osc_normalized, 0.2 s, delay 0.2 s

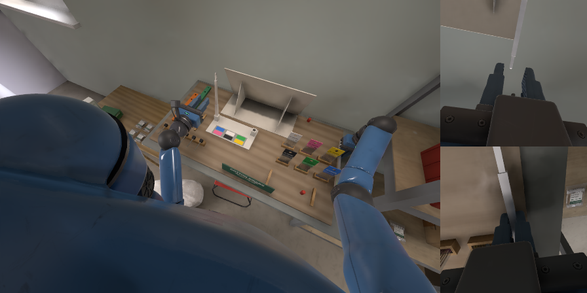R 671 -330 823, 0 0 -100, 3 -100 0, 9. L 499 318 1039, 100 -2 0, 2 100 0, 28. Base. Head 27 59. Camera 91 30 1493, 46 23 -86, 45 -89 0

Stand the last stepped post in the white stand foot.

[0.140, 0.007, 0.208, 0.006, -0.048, 0.182, 0.99, 0.000, 0.000, 0.000, 0.000, 0.000, 0.000, 0.40, 0.000, 0.000, 0.000, 0.000, 0.000]
